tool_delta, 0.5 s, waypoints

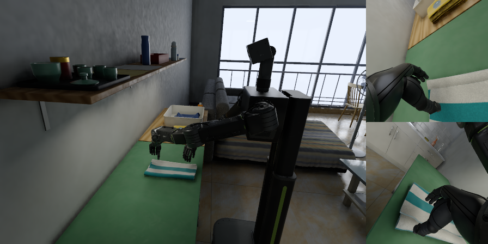R 66 653 1109, -7 99 -14, -40 -15 -90, 61, tips 13 2 104, 18 76 106, 4 76 105, -11 76 102, -23 77 91. L -149 650 1129, -1 99 -13, 34 -12 -93, 61, tips 13 -3 105, 18 -75 105, 4 -76 106, -11 -76 102, -23 -74 92. Base. Camera 1500, 1 35 94, 100 -2 0

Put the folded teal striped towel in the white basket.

R500498493498500500501t500500500i500500500m500500500r500500500l500500501 L505494497499500502499t500499500i500500500m500500500r500500500l499497499 B500500500
